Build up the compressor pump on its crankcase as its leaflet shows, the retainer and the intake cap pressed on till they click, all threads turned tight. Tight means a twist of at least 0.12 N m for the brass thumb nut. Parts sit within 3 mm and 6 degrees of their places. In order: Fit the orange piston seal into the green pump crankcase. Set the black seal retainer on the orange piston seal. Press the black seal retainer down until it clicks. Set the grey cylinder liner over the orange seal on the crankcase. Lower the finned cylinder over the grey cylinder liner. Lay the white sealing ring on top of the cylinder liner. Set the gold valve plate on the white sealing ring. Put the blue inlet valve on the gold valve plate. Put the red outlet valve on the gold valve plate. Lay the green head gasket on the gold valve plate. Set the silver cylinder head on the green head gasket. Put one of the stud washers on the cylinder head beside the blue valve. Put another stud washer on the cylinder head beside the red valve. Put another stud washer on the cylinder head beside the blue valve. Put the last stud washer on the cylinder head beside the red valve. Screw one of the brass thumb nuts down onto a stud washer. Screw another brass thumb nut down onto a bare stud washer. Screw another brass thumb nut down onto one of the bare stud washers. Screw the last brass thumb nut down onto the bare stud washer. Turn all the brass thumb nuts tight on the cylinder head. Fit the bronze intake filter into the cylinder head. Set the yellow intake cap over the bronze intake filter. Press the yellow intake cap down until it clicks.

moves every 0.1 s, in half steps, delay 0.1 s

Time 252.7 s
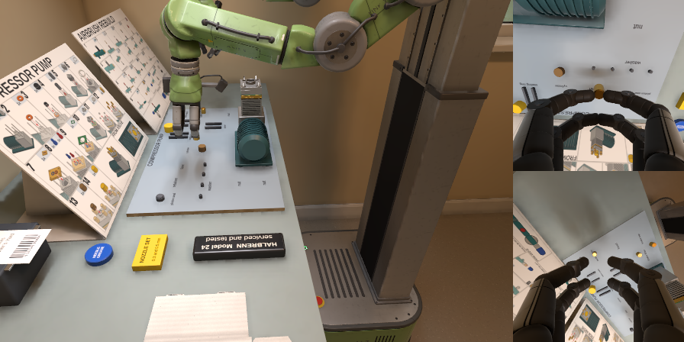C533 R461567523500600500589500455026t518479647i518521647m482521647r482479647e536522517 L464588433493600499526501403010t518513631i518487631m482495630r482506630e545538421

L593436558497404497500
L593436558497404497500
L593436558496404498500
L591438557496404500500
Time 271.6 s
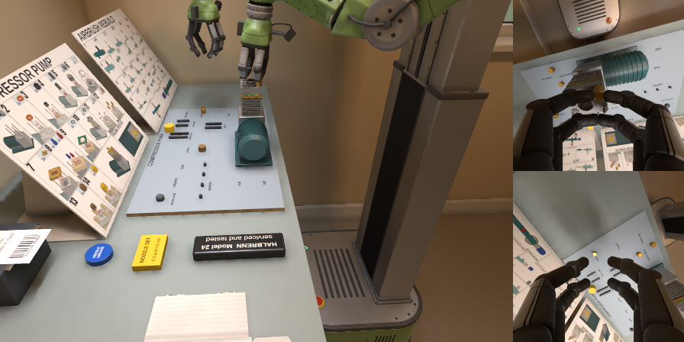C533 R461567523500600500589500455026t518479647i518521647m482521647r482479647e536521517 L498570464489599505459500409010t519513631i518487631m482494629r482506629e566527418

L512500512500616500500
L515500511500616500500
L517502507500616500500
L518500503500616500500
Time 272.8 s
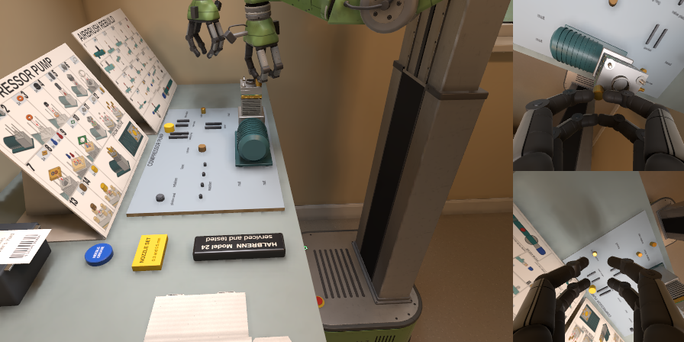C533 R460567523500600500589500455026t518479647i518521647m482521647r482479647e536521517 L506570464511599503480500598010t519513631i518486630m482494629r482506629e563519420

L501502483498618499500e493504506
L498502484498616499500e497502503
L495502485498616499500e499496502
L493502486500610500500
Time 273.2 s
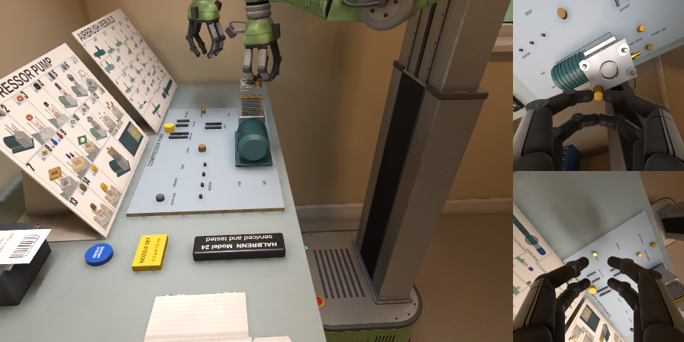C533 R461567523500600500589500455026t518479647i518521647m482521647r482479647e536521517 L505570460510599493559500580010t519512630i518486630m482494629r482506629e562519421

L495502491500570500500
L500502496500528500500
hold
hold
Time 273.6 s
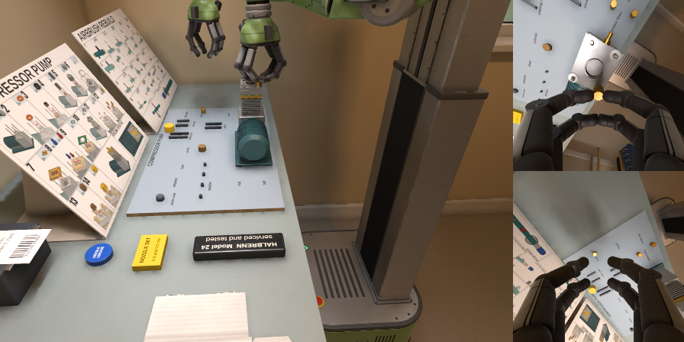C533 R461567523500600500589500455026t518479647i518521647m482521647r482479647e536522517 L504570459506599490587500548010t519512630i518486630m482494629r482506629e562517421

L503500497t500497499i500506498m500502499r500497499
L503498497498496499500t500499500i500502500m500501500r500499500
L503496497498494499500t500501500i500499500m500499500r500501500
L504496500500484500500t500502500m500499500r500501500
L507496503499446502500t500503500i500497500m500498500r500502500
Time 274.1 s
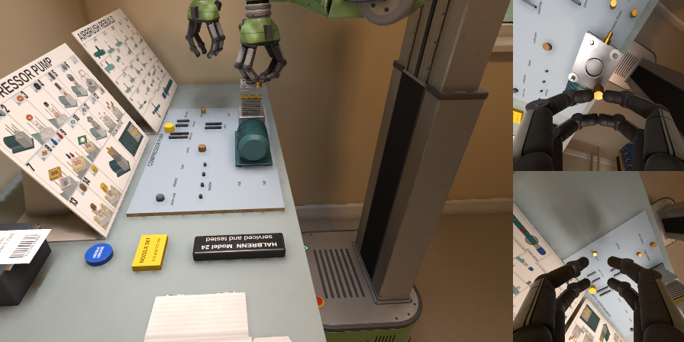C533 R461567523500600500589500455026t518479647i518521647m482521647r482479647e536522517 L504570459507599489586500551011t519513631i518486631m482493630r482507630e562517421

L511498509499404502500t500503500i500497500m500495500r500505500
L510500513500380500500t500501500i500499500m500494500r500506500
L509500515502376501500i500501500r500506501e498524499
L506498518500376500500t500499500m500497501e501514498
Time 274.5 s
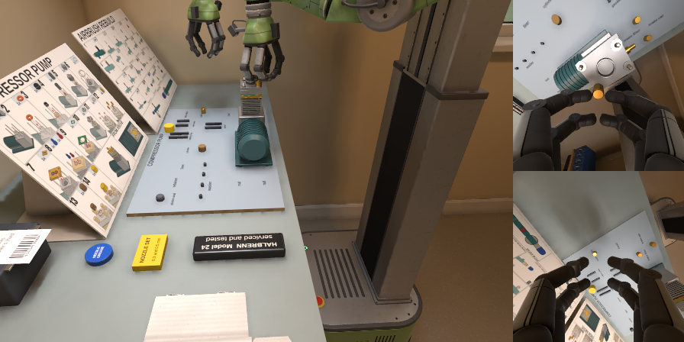C533 R461567523500600500589500455026t518479647i518521647m482521647r482479647e536522517 L506570461511599496534500594016t519516631i518484631m482488630r482512630e561522421

L502498516500376500500m500498501e503510497
L496498516500376500500
Re500492500 L495500513500376500500e500518500
L491500511500376500500
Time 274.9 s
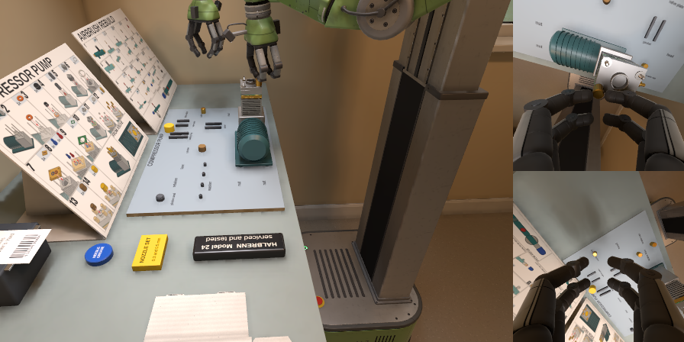C533 R461567523500600500589500455026t518479647i518521647m482521647r482479647e536522517 L505570465510599506448500586014t519515631i518485631m482486631r482514630e562525420

L489500511500376500500
L486500507499376502500
L486498503499376502500
L486498498502376501500
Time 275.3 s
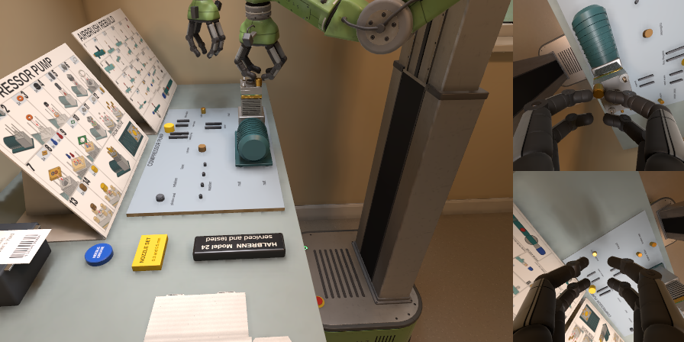C533 R461567523500600500589500455026t518479647i518521647m482521647r482479647e536521517 L502570467501599512401500514014t519515631i518485631m482486631r482514630e563532420

L485500494502376501500
L487500490500376500500
L489500489500374500500
L491498485500376500500
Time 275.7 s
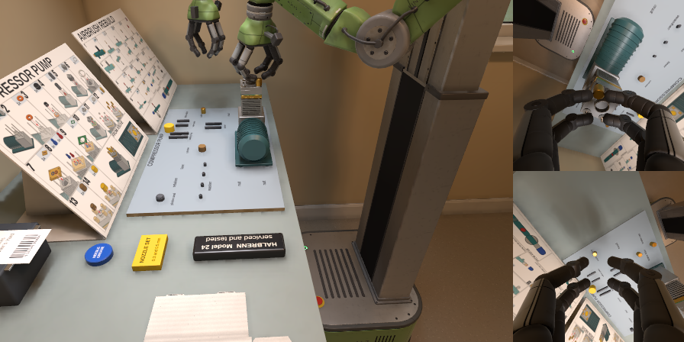C533 R461567523500600500589500455026t518479647i518521647m482521647r482479647e536521517 L498570466491599509427500431014t519515631i518485631m482486631r482515630e563537420

L494498484500376500500
L499500482500376500500e495498507
L503500482500376500500
L507500483500376500500
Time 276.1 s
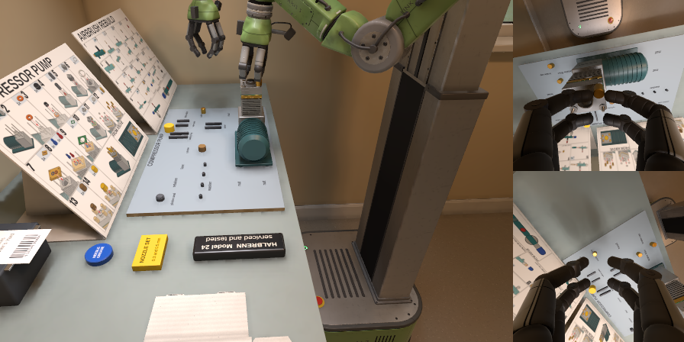C533 R460567523500600500589500455026t518479647i518521647m482521647r482479647e536521517 L497570462488599499508500400014t519515631i518485631m482486631r482515630e562538421

L509500484502376501500
L512500486500378500500
L515500489500378500500
L519502491500376500500
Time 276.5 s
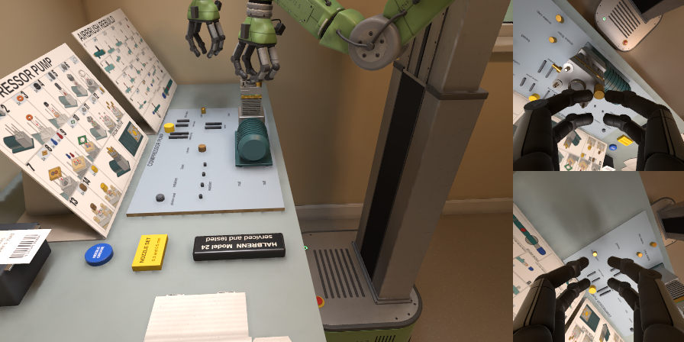C533 R461567523500600500589500455026t518479647i518521647m482521647r482479647e536521517 L499570459493599490583500444014t519515631i518485631m482486631r482515630e561535422

L518504494500384500500
L512504496500426500500
hold
hold
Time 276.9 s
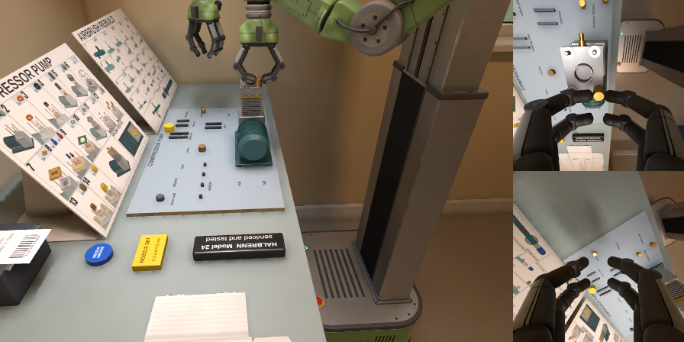C533 R461567523500600500589500455026t518479647i518521647m482521647r482479647e536521517 L502571458501599488600500506014t519515631i518485631m482486631r482515630e561531422

hold
Li500505500m500505500r500495500
L503498499500504500500
L503498499500506500500i500501500m500505500r500495500
L503500499500510500500i500499499m500505500r500495500
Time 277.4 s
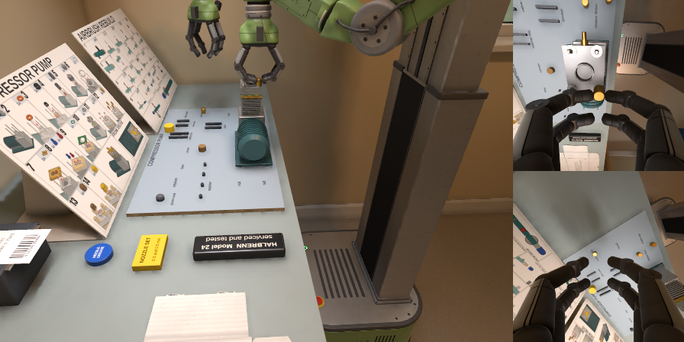C533 R461567523500600500589500455026t518479647i518521647m482521647r482479647e536521517 L502570458501599488600500505012t519515631i518487632m482489631r482511631e561531422

L501500498500516500500m500505500r500495500
L498500499500524500500m500505500r500495500
L496498500500542500500t500498499i500504498m500502498r500498498
L493498501499562502500t500496498i500508497m500504496r500496496
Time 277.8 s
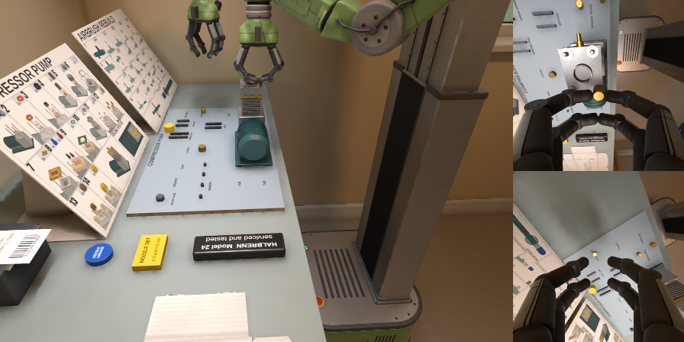C533 R461567523500600500589500455026t518479647i518521647m482521647r482479647e536521517 L501571458499599488600500491013t519515631i518485631m482493631r482507631e561531422

L492500503502586501500t500494497i500510496m500507495r500494495
L489500506500604500500t500497499i500505498m500503498r500497498
L490500509500614500500
L493500512500616500500
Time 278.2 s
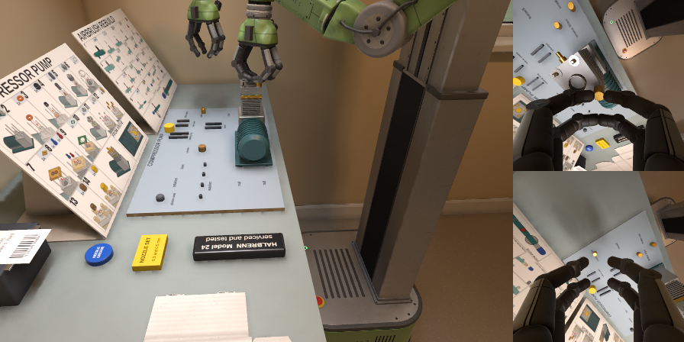C533 R461567523500600500589500455026t518479647i518521647m482521647r482479647e536521517 L498570459492599491574500432010t519514630i518487630m482494629r482506629e563531421

L495502513500616500500
L498502514500616500500
L502502516500616500500
L505502515500616500500
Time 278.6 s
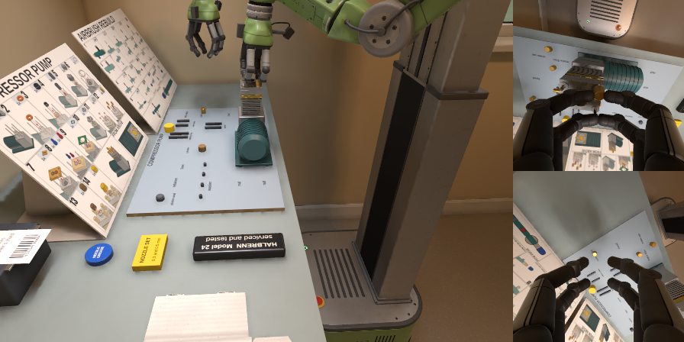C533 R461567523500600500589500455026t518479647i518521647m482521647r482479647e536521517 L497570463488599500499500400010t519514630i518487630m482494630r482506629e564530419

L507502514500618500500
L510502513502618501500
L513502510502616501500
L516502509500616500500
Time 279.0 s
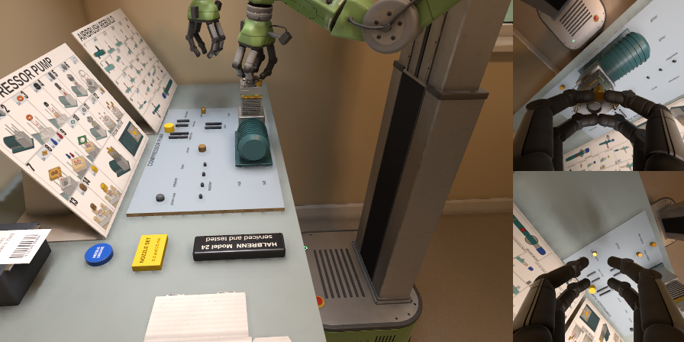C533 R461567523500600500589500455026t518479647i518521647m482521647r482479647e536521517 L499571466492599509424500435010t519514630i518487630m482494630r482506629e565528418

L517502505500616500500
L518502503500616500500
L518502499500616500500
L519502497500616500500
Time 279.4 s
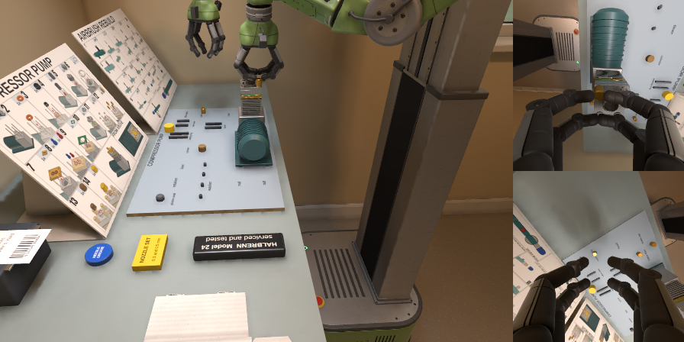C533 R461567523500600500589500455026t518479647i518521647m482521647r482479647e536521517 L502571467501599512401500512010t519513630i518487630m482494630r482506629e565524419

L516502492500616500500
L515502489500618500500e491490505
L514502486501618498500e489500506
L511502485499616497500e491500507
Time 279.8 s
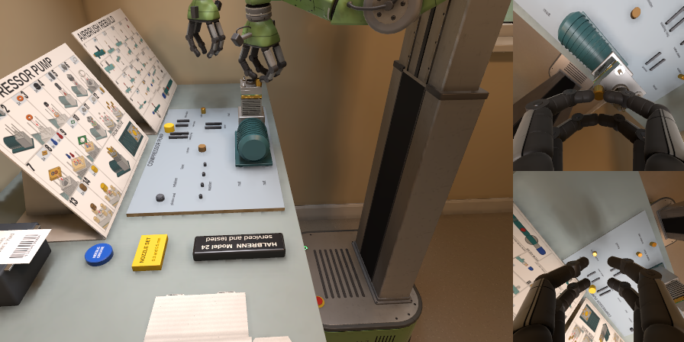C533 R461567523500600500589500455026t518479647i518521647m482521647r482479647e536521517 L505571465509599507443499582011t519513630i518487630m482494630r482506629e563521420

L507502483498616499500e491494507
Re500500500 L504502484500618500500e496492505
Re500504500 L501502483500616500500e496492505
Re498506499 L496502483498616499500e497494503
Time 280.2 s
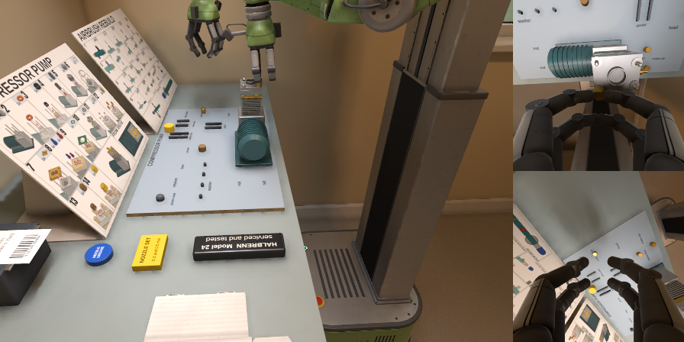C533 R461567523500600500589500455026t518479647i518521647m482521647r482479647e536521517 L506571462511599498524500597011t519513630i518486630m482494630r482506629e562519421

L493502486498616499500
L492502488498610499500e502498501
L495502491498570499500
L500502496498528499500
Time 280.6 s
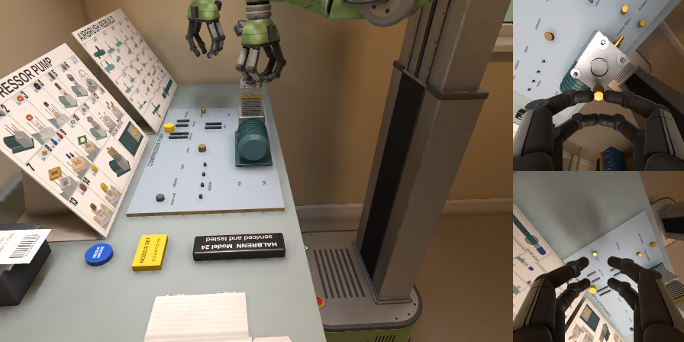C533 R461567523500600500589500455026t518479647i518521647m482521647r482479647e536522517 L504571459506599490586500552010t519513630i518487630m482494630r482506629e562518421

hold
hold
L503500499i500504499m500502499r500498499
L503500499500496500500t500499500i500502500m500501500r500499500
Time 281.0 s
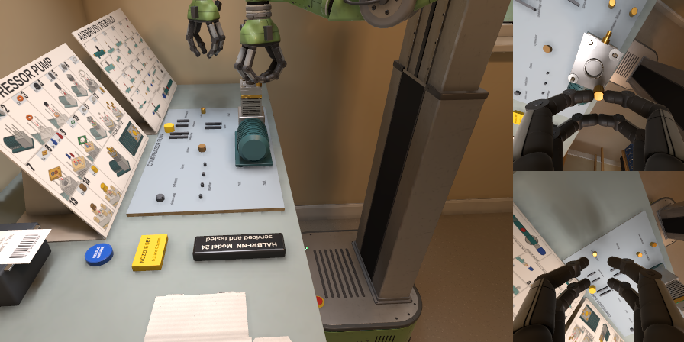C533 R461567523500600500589500455026t518479647i518521647m482521647r482479647e536522517 L504571459505599489588500547010t519513630i518487630m482494630r482506629e562518421

L503498499500494500500t500501500i500499500m500499500r500501500
L504496500500486500500t500502500m500499500r500501500
L509496504500448500500t500503500i500498500m500498500r500502500
L512498507500408500500i500497500m500498500r500502500
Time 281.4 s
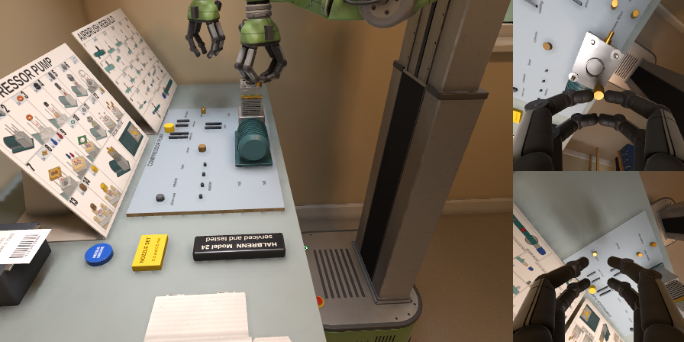C533 R461567523500600500589500455026t518479647i518521647m482521647r482479647e536522517 L504570459507599490580500560013t519515630i518486630m482492630r482508630e562519421

L511498511500388500500t499500500i500499500m500494500r500506500
L509498515500384500500t500499500i500501500m500494500e496516500
L506498516500384500500e498508499
L505500515500384500500r500503500e502506496
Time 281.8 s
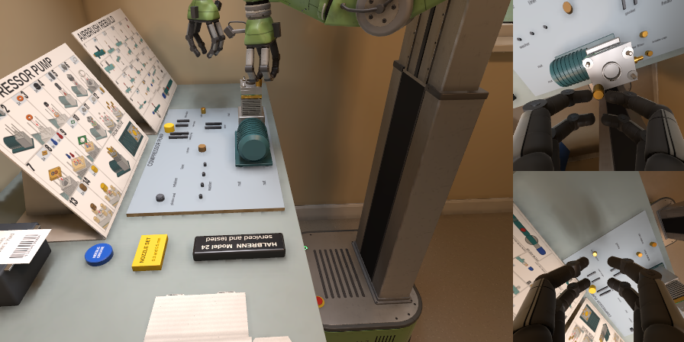C533 R461567523500600500589500455026t518479647i518521647m482521647r482479647e536522517 L506570462512599499510500599014t518515630i518485630m482487630r482513630e562522421

Re500492500 L500500515500386500500r500502500e503506497
L496500514500384500500r500501501
L493498512500384500500
L490500509500384500500
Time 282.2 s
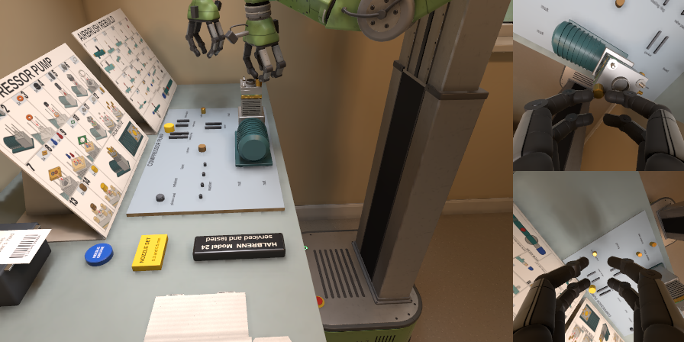C533 R461567523500600500589500455026t518479647i518521647m482521647r482479647e536521517 L505570466509599508433500574013t519515630i518486630m482486630r482515630e562526420

L488498508502384501500
L487500505500384500500
L486500503500384500500
L487500499500384500500
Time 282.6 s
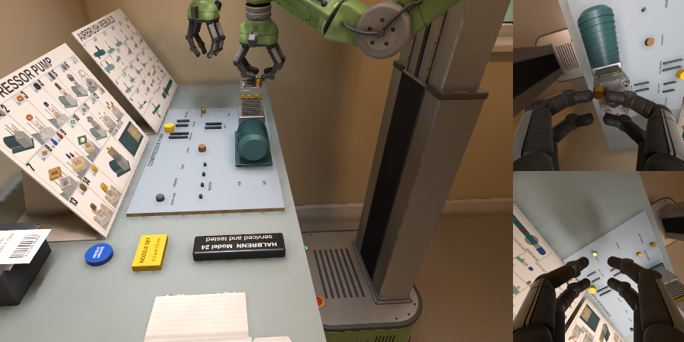C533 R461567523500600500589500455026t518479647i518521647m482521647r482479647e536521517 L501570467500599512400500500013t519515630i518486630m482486630r482515631e563533420

L487498495500386500500
L488498493500386500500
L489500489500384500500
L492500488500384500500
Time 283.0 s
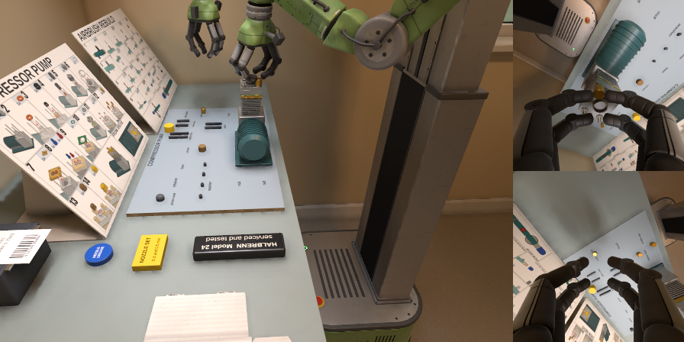C533 R461567523500600500589500455026t518479647i518521647m482521647r482479647e536521517 L498570466491599508432500427013t519515630i518486630m482486630r482515631e563538420

L494500484500384500500
L498498484500384500500e495502507
L501498483500384500500
L505500483500386500500
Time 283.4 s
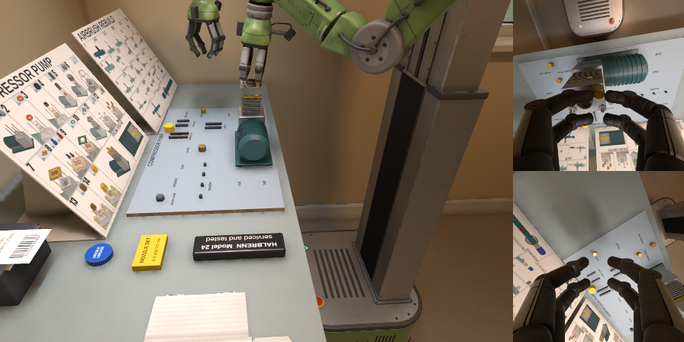C533 R461567523500600500589500455026t518479647i518521647m482521647r482479647e536521517 L497570462488599499509500400013t519515630i518486630m482486630r482515631e562539421

L509500484500386500500
L510500487500386500500
L512500488500384500500
L515500489500384500500
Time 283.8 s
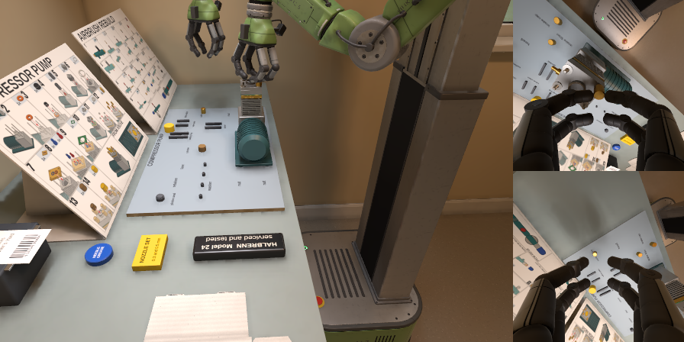C533 R461567523500600500589500455026t518479647i518521647m482521647r482479647e536521517 L499570459493599490580500440013t519515630i518486630m482486630r482515631e561536422

L518502492500384500500
L518504494500394500500
L512504496500432500500
hold
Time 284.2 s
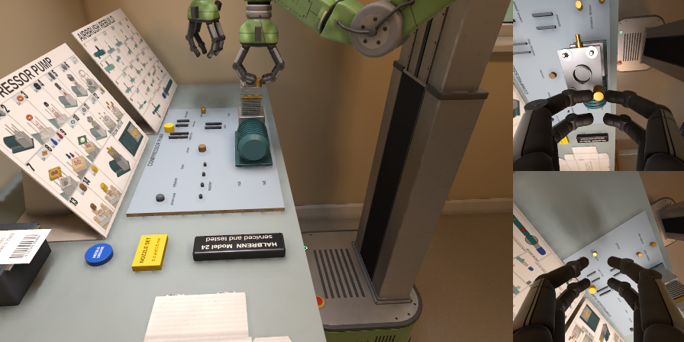C533 R461567523500600500589500455026t518479647i518521647m482521647r482479647e536521517 L502571458501599488600500506013t519515630i518486630m482486630r482515631e561531422

L503500499500496500500
Li500500501
Le507478494
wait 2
Lt500497501m500502501r500497500
L503500499499504502500t500495501m500504501r500495500
L501500498499508502500t499500500i500501499m500505500r500495500e503496497
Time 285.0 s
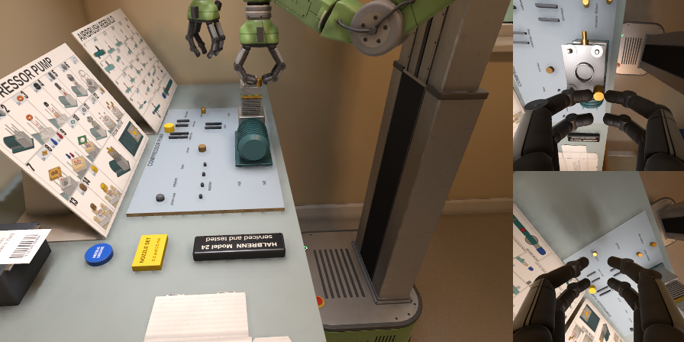C533 R461567523500600500589500455026t518479647i518521647m482521647r482479647e536521517 L502571458501599488600500507013t519514631i518485631m482486631r482514631e561531422

L501500498500510500500t500501500m500505500r500495500
L498500499500514500500m500505500r500495500
L498500499500524500500m500505500r500495500
L496498500500542500500t500498499i500502499m500501499r500499499
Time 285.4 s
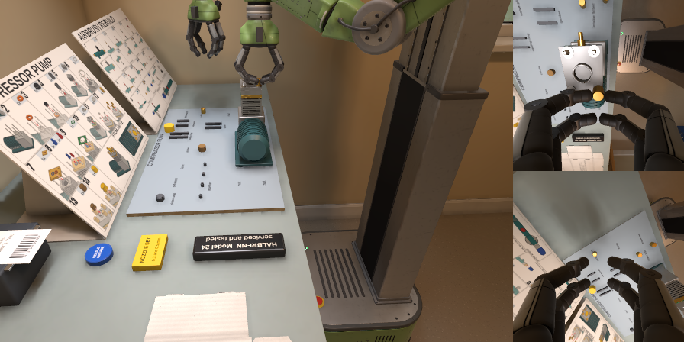C533 R461567523500600500589500455026t518479647i518521647m482521647r482479647e536521517 L501571458500599487600500498014t518515631i518485631m482492631r482508631e561530422

L493498501500560500500t500496498i500505498m500503497r500497497
L492498503502584501500t500494496i500508496m500506495r500494495
L489498506502604501500
L490500509500614500500
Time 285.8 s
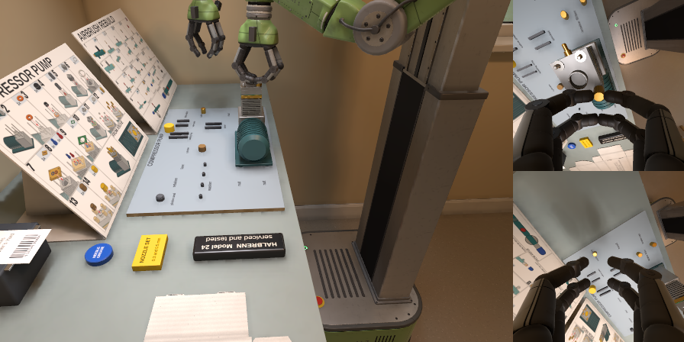C533 R461567523500600500589500455026t518479647i518521647m482521647r482479647e536521517 L499571459494599490586500450010t519513630i518487630m482494629r482506629e563530421

L491500511500616500500i500507497r500494497
L495500513500616500500
L496500514500616500500
L500500515500616500500
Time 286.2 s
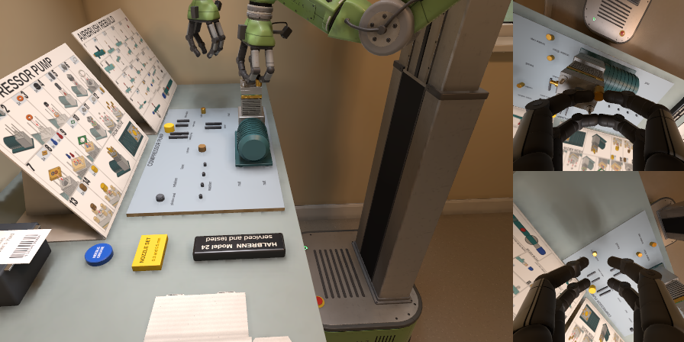C533 R461567523500600500589500455026t518479647i518521647m482521647r482479647e536521517 L497571462488599498521500402010t519513630i518487630m482494629r482506629e565530419

L504500517499616502500
L507502514499618502500
L510502513500618500500
L512502512500616500500
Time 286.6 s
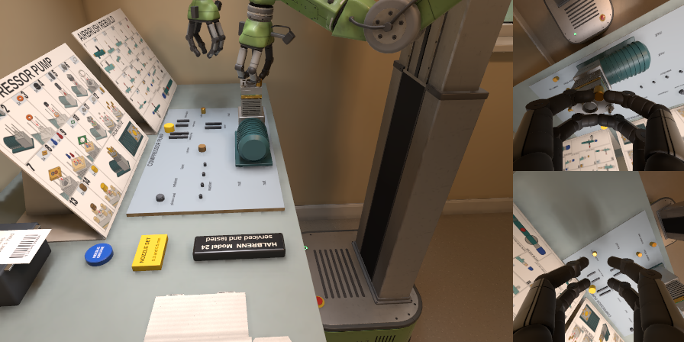C533 R461567523500600500589500455026t518479647i518521647m482521647r482479647e536521517 L498571465490599507440500420010t519513630i518487630m482494629r482506629e566528418

L516500509500616500500
L517500507500616500500
L518502503500616500500
L520502500500618500500
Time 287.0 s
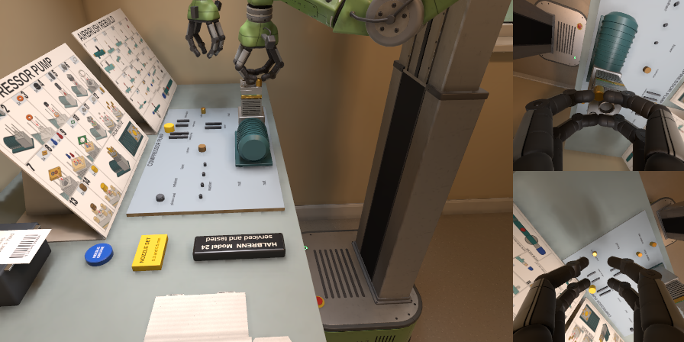C533 R461567523500600500589500455026t518479647i518521647m482521647r482479647e536521517 L501571467498599512400500491010t519513630i518487630m482494629r482506629e565524418

L519502497500616500500
L518502492500616500500e491488507
L515502489498618499500e488496508
Re500502500 L514502488498618499500e488496508
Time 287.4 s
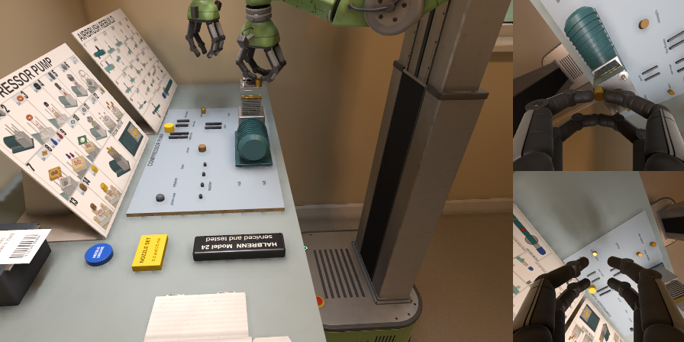C533 R461567523500600500589500455026t518479647i518521647m482521647r482479647e536521517 L504571466508599509427499568010t519513630i518487630m482494629r482506629e564521419

Re500504500 L511502485500616500500e491492507
Re498506499 L507502483501618498500e493492506
Re498506499 L505502483498616499500e493494506
L501502483498616499500e496498505
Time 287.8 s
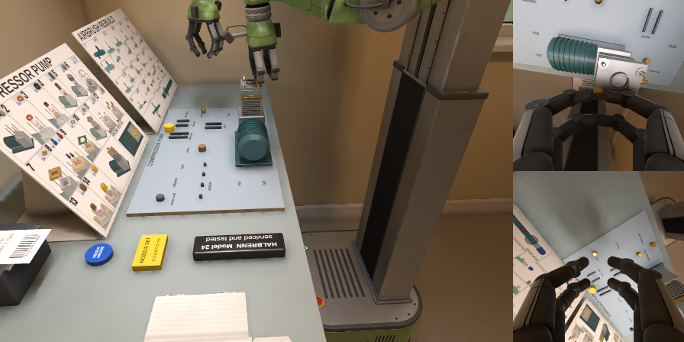C533 R461567523500600500589500455026t518479647i518521647m482521647r482479647e536522517 L506571463512599500502500600010t519513630i518487630m482494629r482506629e562519420

L498502484498618499500
L495502485500618500500e499494502
Re500494500 L492502488500610500500e502502501
L495502491498570499500
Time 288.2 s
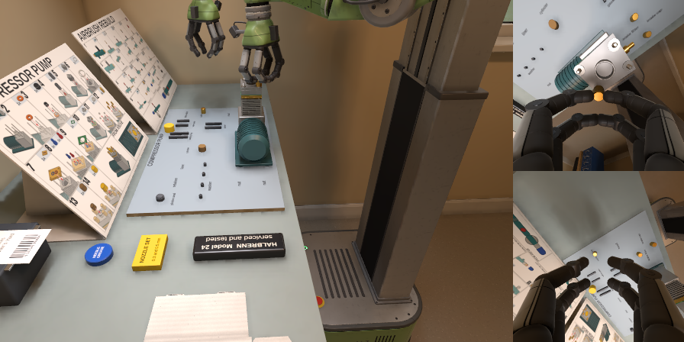C533 R461567523500600500589500455026t518479647i518521647m482521647r482479647e536521517 L504571459507599491576500565010t519513630i518486630m482494629r482506629e562518421

hold
L503502497498504499500
hold
hold
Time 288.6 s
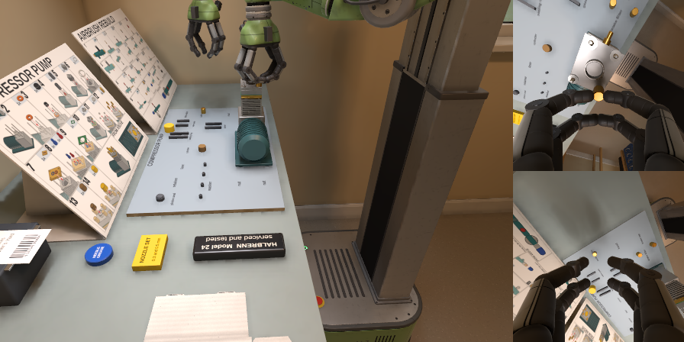C533 R461567523500600500589500455026t518479647i518521647m482521647r482479647e536521517 L504571459506599489588500548010t519513630i518486630m482494629r482506629e562518421

L503500497t500497499i501506498m500504498r500496498
L503498497t500499499i500502499m500502499r500498499
Lt500501500i500499500m500499500r500501500
Lt500501500
Lt500502500i500497500m500498500r500502500
Lt500503500i500497500m500497500r500503500
Lt500503500i500497500
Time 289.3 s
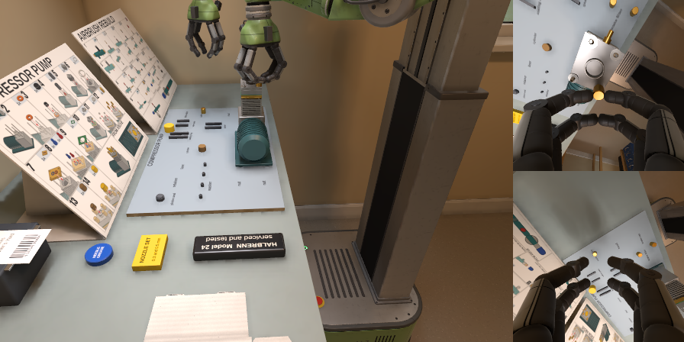C533 R461567523500600500589500455026t518479647i518521647m482521647r482479647e536521517 L504571458506599489588500548015t519515630i518484630m482492629r482508629e562518421

Lt500501500i500499500m500494500r500506500
Rt500499500i500501500m500501500r500498500 Lt500499501i500501501m500495501r500506501
Rt500488503i500512503m500512503r500488503
Rt500470504i500530504m500530504r500470504 Lm500498501
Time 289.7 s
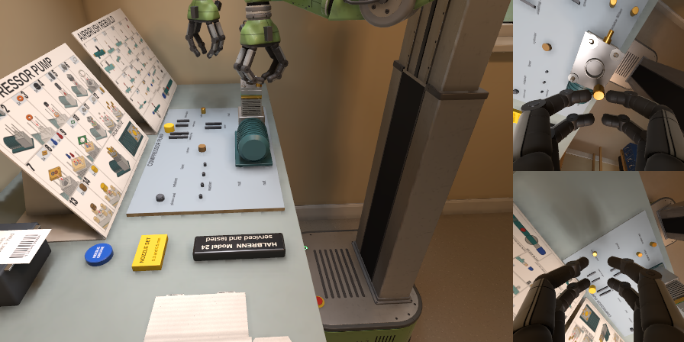C533 R461567523500600500589500455031t518476648i518524648m482524647r482476647e536521517 L504571459506599489588500548016t519516630i518484631m482486630r482514630e562518421

Rt500458501i500544501m500544501r500456501 Li500501500
Rt500462497i500541497m500541497r500459497
Rt500475495 Lm500499500
Rt500488497r500488497
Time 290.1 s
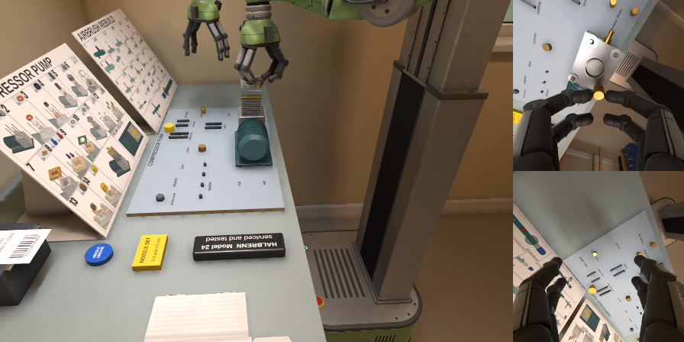C533 R461567523500600500589500455123t519431648i518570648m482570648r482431648e536521517 L504571459506599489588500548015t519515631i518484631m482485630r482515630e562518421

hold
Ri500502499
Rm500501500
hold
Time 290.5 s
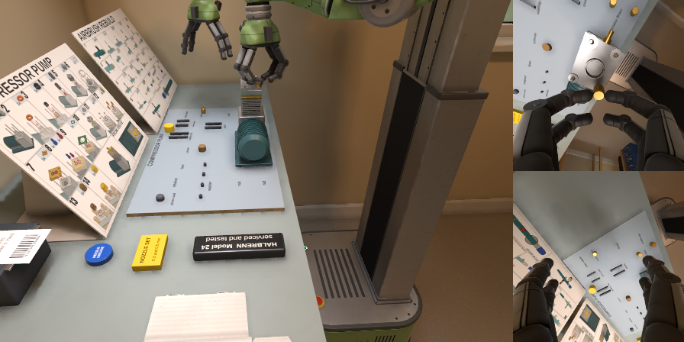C533 R461567523500600500589500455126t519426647i518574647m482573647r482426647e536521517 L504571459506599489588500548015t519515631i518484631m482485630r482515630e562518421

R508496497500498500500t500507500i500496500m500496500r500504500 L501496498502496501500
R519492491500490500500t500513500i500490500m500489500r500510500 L499486493501484503500
R538484481498476499500t500512500i500488500m500489500r500511500 L488480476500466504500
R566478467499458497500t500509500i500489500m500490500r500510500 L467484443501444509500
